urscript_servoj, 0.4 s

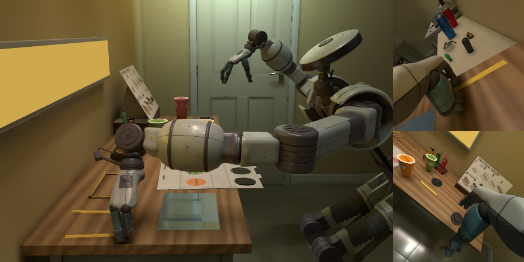R joints 144 100 -63 121 -78 92 -166, 478 -519 1111, 0 0 -100, 98 17 0, 119, tips 21 -14 152, 30 130 154, 6 130 155. L joints 128 51 -88 61 53 -99 99, 888 644 849, 0 0 -100, 7 -100 0, 12, tips 24 -35 133, 26 -80 135, 8 -55 93. Torso joints 248. Base. Camera 693 1539 1359, 0 -97 -25, -100 0 -1
servoj([2.5119, 1.7523, -1.1077, 2.1079, -1.3593, 1.6002, -2.9036]) # right
rq_move(0) # right
set_thumb([0.021, -0.014, 0.152]) # right
set_index([0.030, 0.130, 0.154]) # right
set_middle([0.006, 0.130, 0.155]) # right
servoj([2.2341, 0.8944, -1.5424, 1.0572, 0.9201, -1.7324, 1.7351]) # left
rq_move(230) # left
set_thumb([0.024, -0.035, 0.133]) # left
set_index([0.026, -0.080, 0.135]) # left
set_middle([0.008, -0.055, 0.093]) # left
set_torso([0.248])
set_base([0.000, 0.000, 0.0000])

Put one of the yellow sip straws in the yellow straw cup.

servoj([2.5116, 1.7511, -1.1080, 2.1073, -1.3600, 1.6002, -2.9032]) # right
servoj([2.2311, 0.8963, -1.5419, 1.0606, 0.9182, -1.7267, 1.7324]) # left
rq_move(245) # left
set_thumb([0.024, -0.040, 0.133]) # left
set_index([0.026, -0.075, 0.135]) # left
set_middle([0.008, -0.055, 0.092]) # left
set_base([0.000, 0.000, -0.0001])
